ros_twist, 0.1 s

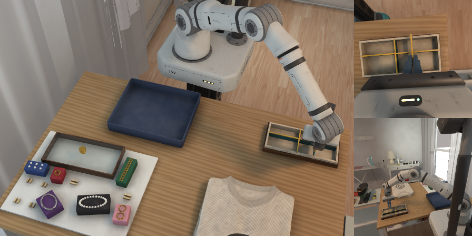R 330 564 56, -45 -4 -89, -10 100 1, 3. Base. Camera 1380 476 1248, -61 -25 -75, -38 92 0

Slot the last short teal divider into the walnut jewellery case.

twist: {linear: {x: 0.002, y: 0.002, z: -0.009}, angular: {x: 0.02, y: 0.06, z: 0.00}}
gripper: {position: 0.000}
cmd_vel: {linear: {x: 0.000, y: 0.000}, angular: {z: 0.00}}
